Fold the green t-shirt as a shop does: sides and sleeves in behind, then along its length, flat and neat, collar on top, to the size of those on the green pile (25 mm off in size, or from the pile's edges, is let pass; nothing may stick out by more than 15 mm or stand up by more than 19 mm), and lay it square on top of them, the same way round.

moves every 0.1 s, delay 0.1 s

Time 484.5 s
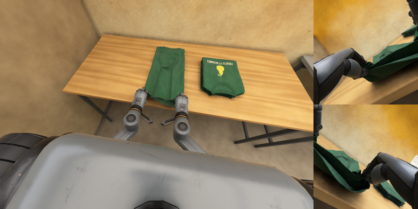C562 R535636334511576565513435574000t508546621i523545623m506563623r487550621e581613214 L485636343511575565488566426000t514452622i525440625m506437623r487445621e423610222 E509562

R503489518491500501500 L503489519491500502500
R502490519492499501500 L502492519491500502500
R503492518492500501500 L503493517491500502500
R504493518492500501500 L503492517491499502500
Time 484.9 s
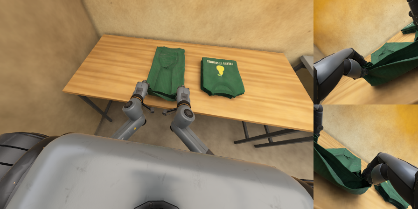C562 R536631342509584554514445582000t508546621i523545623m506563624r487550621e578615221 L486631350509583554486555418000t514452622i525440625m506437623r487445621e424613234 E509562

R504493518492500501500t514534480 L503493517492499502500
R503494518492500501500 L503494518492500501500
R502494517492500501500 L502495518492500501500
R503495516493499501500 L502495517493500501500
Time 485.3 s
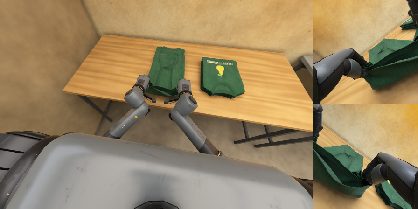C562 R537629350507590543515456589000t508546621i523544623m506564624r487550621e576616232 L487629358507590543485544411000t513452622i525440625m506436623r487445621e424615247 E509562

R503496516493499501500 L503495516494499501500
R503497515494500501500t514532481 L503496515494499501500
R503497514495500501500i499483490 L502497514494500501500
R502498513495500500500m500486495 L501498512495500501500
